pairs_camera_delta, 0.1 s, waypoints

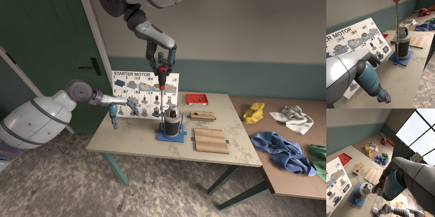R -4 -148 479, 1 77 64, 100 5 -7, 10, tips 19 37 152, 23 79 154, 9 56 79. L -197 56 647, 23 83 50, -66 52 -55, 111, tips 21 8 153, 34 -123 155, 9 -124 154. Base. Camera 610, 0 -73 -69

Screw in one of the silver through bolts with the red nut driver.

R: position x=-2 y=+1 z=-1 rotation rx=-0.1 ry=-39.8 rz=-37.2 grip=-10 thumb thumb_x=+8 thumb_y=+42 thumb_z=-18 index index_x=+8 index_y=-41 index_z=-19 middle middle_x=+0 middle_y=+0 middle_z=+0 | L: position x=+0 y=+0 z=+1 rotation rx=-0.1 ry=+0.3 rz=-0.6 grip=+1 thumb thumb_x=+0 thumb_y=-1 thumb_z=+0 index index_x=+0 index_y=+0 index_z=+0 middle middle_x=+0 middle_y=+0 middle_z=+0 | base forward=+0 left=+0 turn_left=+0.0
